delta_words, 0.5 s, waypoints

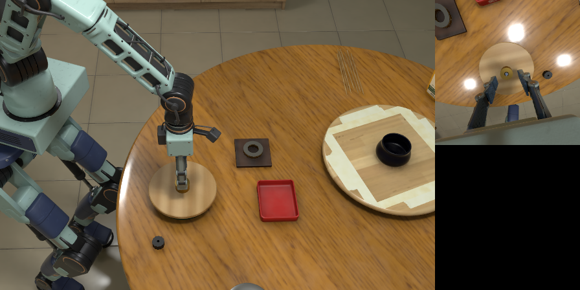R -64 1113 820, 1 100 -1, 5 -1 -100, 56. Base. Camera 1224, 2 77 63, 100 -2 0

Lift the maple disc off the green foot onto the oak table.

R down 43 away 1 tipaway 0
